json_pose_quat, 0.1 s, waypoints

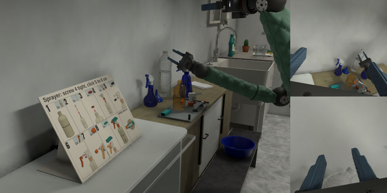R 966 78 299, 92 -4 39, -35 -48 80, 46. L 561 631 561, 87 -48 -7, -48 -88 4, 110. Base. Camera 279 1684 535, 46 -84 -28, -88 -48 0
{"right": {"position": [0.966, 0.078, 0.299], "rotation": [0.432, 0.485, 0.269, 0.712], "gripper": 0.046}, "left": {"position": [0.561, 0.631, 0.561], "rotation": [0.184, 0.713, -0.165, 0.656], "gripper": 0.110}, "base": [0.000, 0.000, 0.000]}

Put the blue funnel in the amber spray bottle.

{"right": {"position": [1.006, 0.088, 0.129], "rotation": [0.029, 0.711, 0.191, 0.676]}, "left": {"position": [0.561, 0.632, 0.562], "rotation": [0.183, 0.713, -0.166, 0.657]}, "base": [0.000, 0.000, -0.001]}
